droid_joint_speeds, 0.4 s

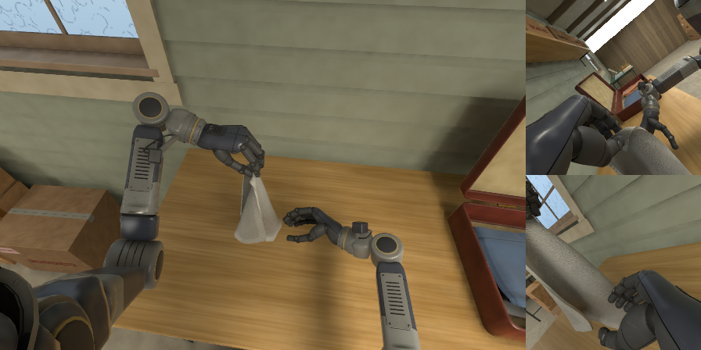R joints 20 4 -17 84 73 -67 -10, 445 -11 976, -22 89 -39, 97 24 1, 38, tips 15 21 124, 21 74 125, 4 74 125, -12 74 122, -28 77 109. L joints 22 42 -15 83 85 -106 -59, 476 94 1160, -1 -50 -86, 0 86 -50, 0, tips 20 -44 122, 23 -59 126, 4 -57 125, -13 -52 121, -27 -54 109. Torso joints 717. Base. Head 9 49. Camera 111 12 1575, 65 10 -75, 15 -99 0

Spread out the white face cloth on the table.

[-0.13, -0.08, -0.08, -0.13, 0.22, 0.26, -0.09, 0.62, 0.000, -0.006, 0.000, 0.000, 0.000, 0.000, 0.000, -0.003, 0.001, 0.000, 0.000, 0.000, 0.000, 0.000, 0.000, 0.00, 0.00, 0.00, 0.00, 0.00, 0.00, 0.00, 1.00, 0.000, 0.000, 0.000, 0.000, 0.000, 0.000, 0.000, 0.000, 0.000, 0.000, 0.000, 0.000, 0.000, 0.000, 0.000, 0.000, 0.000, 0.000, 0.000, 0.00, 0.00]
